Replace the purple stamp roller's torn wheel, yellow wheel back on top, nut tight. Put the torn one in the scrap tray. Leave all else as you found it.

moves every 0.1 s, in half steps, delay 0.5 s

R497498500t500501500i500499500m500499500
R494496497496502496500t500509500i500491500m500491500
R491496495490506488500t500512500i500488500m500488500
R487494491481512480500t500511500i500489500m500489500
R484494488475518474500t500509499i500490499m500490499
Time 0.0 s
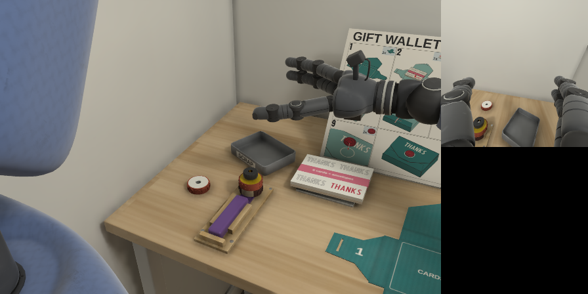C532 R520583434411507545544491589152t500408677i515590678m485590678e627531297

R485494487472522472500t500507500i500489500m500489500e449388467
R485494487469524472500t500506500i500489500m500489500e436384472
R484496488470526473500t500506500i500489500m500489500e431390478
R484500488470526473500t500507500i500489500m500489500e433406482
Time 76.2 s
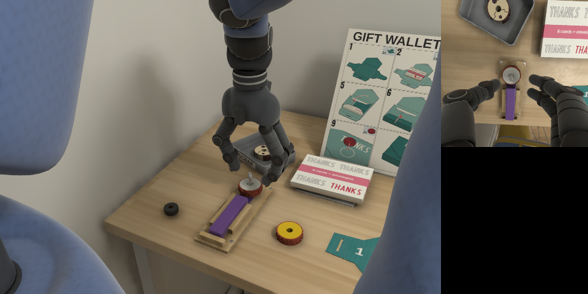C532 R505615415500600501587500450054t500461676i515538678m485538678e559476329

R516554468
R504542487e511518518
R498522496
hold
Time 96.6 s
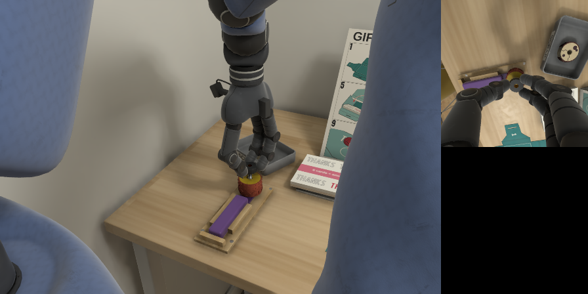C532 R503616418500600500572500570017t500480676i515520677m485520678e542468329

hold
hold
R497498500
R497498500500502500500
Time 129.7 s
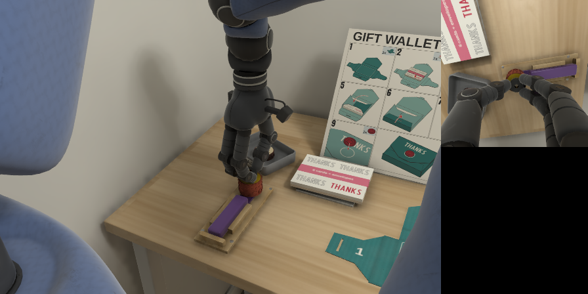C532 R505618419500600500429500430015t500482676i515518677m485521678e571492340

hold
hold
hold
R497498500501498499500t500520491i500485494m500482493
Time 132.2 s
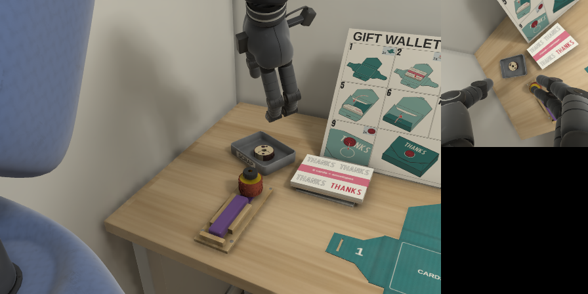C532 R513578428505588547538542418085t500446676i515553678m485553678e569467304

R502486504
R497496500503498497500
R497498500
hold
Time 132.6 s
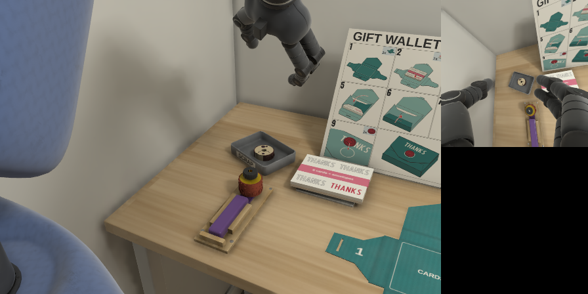C532 R518564431507574567577539449085t500446676i515553678m485553678e570463291

hold
hold
hold
hold
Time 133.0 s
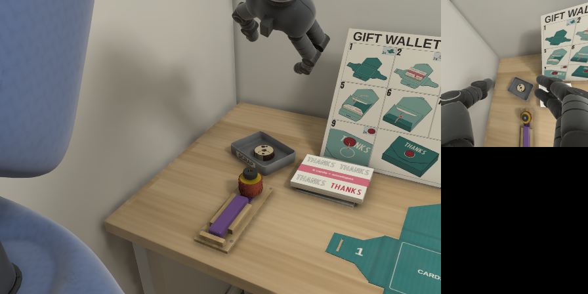C532 R518561432507571570583535456085t500446676i515553678m485553678e570462288

hold
hold
hold
hold
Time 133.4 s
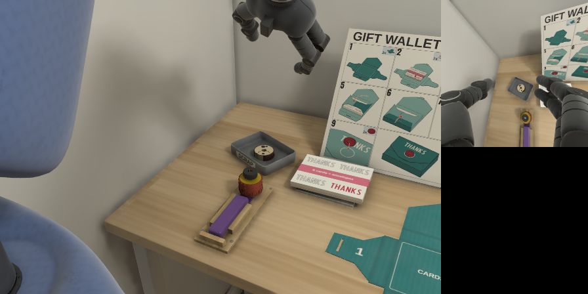C532 R518561432507571570583535456085t500446676i515553678m485553678e570462288

hold
hold
hold
hold
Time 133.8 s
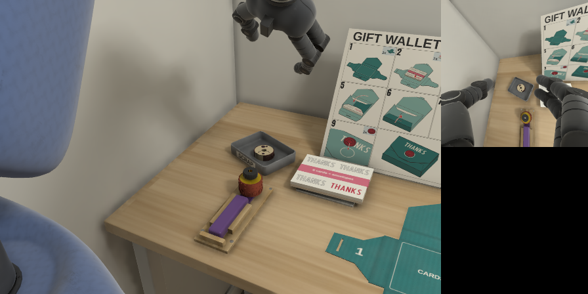C532 R518561432507571570583535456085t500446676i515553678m485553678e570462288

done
